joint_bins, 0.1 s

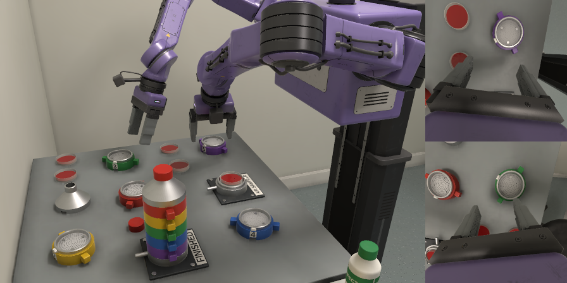R joints 122 29 43 108 78 50 45, 539 -120 894, 33 9 -94, 27 -96 0, 66. L joints 107 16 65 114 86 54 -20, 352 -78 888, -5 -33 -94, -99 12 0, 88. Torso joints 730. Base. Camera 654 843 1331, -28 -86 -43, -95 31 0

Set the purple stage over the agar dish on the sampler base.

128 128 128 128 128 128 128 179 124 119 129 121 128 127 124 239 128 128 128 128
